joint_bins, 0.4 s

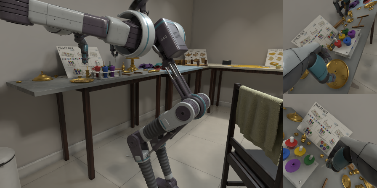R joints 145 67 -99 129 73 -69 55, 653 -222 1016, 2 1 -100, 98 20 2, 0, tips 21 43 153, 24 72 155, 9 56 78. L joints 148 68 -106 137 79 -57 38, 565 163 976, 0 0 -100, -80 60 0, 57, tips 21 -19 153, 34 -97 154, 9 -97 155. Torso joints 324. Base. Camera -550 932 1047, 60 -77 -24, -79 -61 0

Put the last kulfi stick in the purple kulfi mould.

132 108 138 151 131 117 161 0 129 128 128 128 128 128 128 128 128 128 128 128 128 128 128 128 122 128 128 128 128 128 128 128 128 128 128 128 128 128
